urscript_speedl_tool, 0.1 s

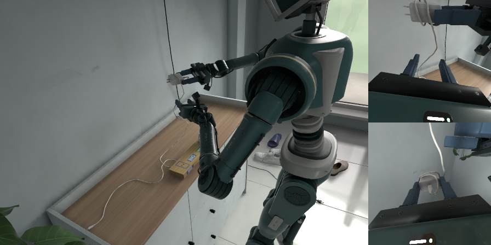R -45 416 1111, -89 1 -45, 43 29 -86, 50. L -44 513 1066, -43 -1 90, 88 22 42, 50. Base. Camera 809, -4 50 86, 100 8 0

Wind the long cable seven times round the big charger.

speedl(in_tool([0.000, 0.000, 0.000, 0.00, 0.00, 0.00]), a=5) # right
rq_move(162) # right
speedl(in_tool([-0.020, 0.015, 0.183, 0.00, 0.00, 0.00]), a=5) # left
rq_move(138) # left
set_base([0.000, 0.000, 0.00])
